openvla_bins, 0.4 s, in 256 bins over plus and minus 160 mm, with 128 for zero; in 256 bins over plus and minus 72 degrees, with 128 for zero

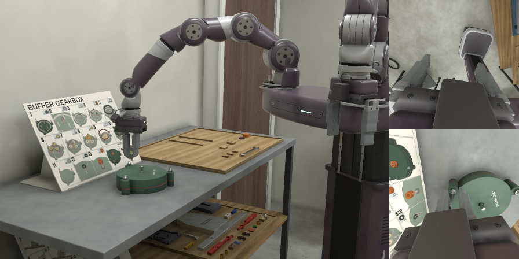R -215 77 1558, -1 98 21, 97 7 -25, 21. L 339 11 1006, -1 98 20, -42 -19 89, 94. Base. Camera 483, 1 -98 -20

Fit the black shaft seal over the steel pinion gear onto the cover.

169 110 179 128 121 127 100 128 128 128 128 128 128 255 128 128 128
